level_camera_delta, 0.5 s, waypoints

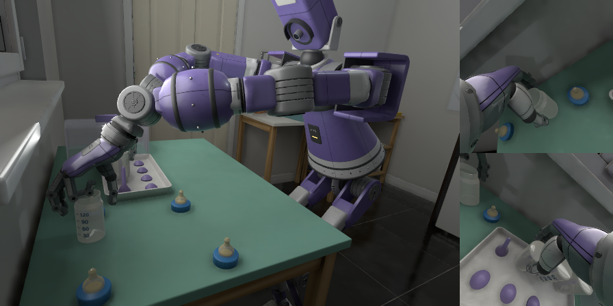R -302 276 751, 0 100 0, -88 0 -48, 44, tips 15 15 124, 25 74 125, 6 75 125, -11 43 56. L -263 282 491, 0 100 1, 88 0 47, 71, tips 15 -4 124, 24 -90 125, 6 -90 126, -10 -40 66. Base. Camera 1142, 2 30 95, 100 -7 0

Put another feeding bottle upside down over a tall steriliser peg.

R500501500500500500506t500496500i500503500m500502500r500500500 L500500500500500500471t500488500i500515500m500516500r500500499
